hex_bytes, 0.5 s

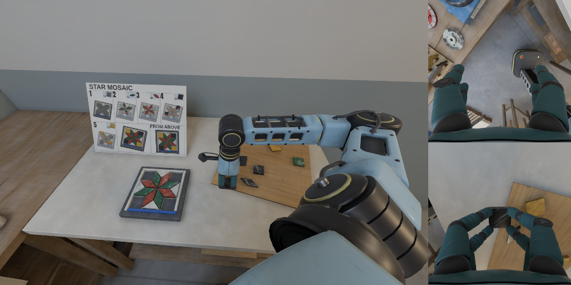R 45 504 332, 0 100 -1, 8 1 100, 23, tips 18 -19 130, 19 20 131, -19 20 131, -19 -19 130. L -531 283 -132, 0 100 0, 77 0 64, 112, tips 19 66 131, 19 -66 131, -19 -66 131, -19 66 131. Base. Head -40 44. Camera 1441, 0 70 72, 100 0 0

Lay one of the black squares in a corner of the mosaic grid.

DB86C18007FE7F97EBEE98008008008008008008008008008008008008007FA801800800800000800800800800800800800800800800800800800800800800800
